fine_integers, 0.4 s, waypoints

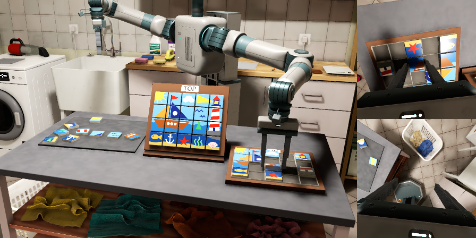R 508 -278 301, 0 0 -100, -36 -93 0, 128. L 285 843 45, 0 0 -100, 73 -68 0, 60. Base. Camera 1128 1608 610, -48 -81 -35, -86 51 0
50846,-27773,30078,30862,-5781,-66,12800,28502,84348,4514,28777,12573,60,6015,0,0,0

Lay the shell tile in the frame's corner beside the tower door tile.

50862,-27792,30072,30867,-5781,-67,12800,39690,75800,7271,29403,11090,39,6015,2,-9,-1
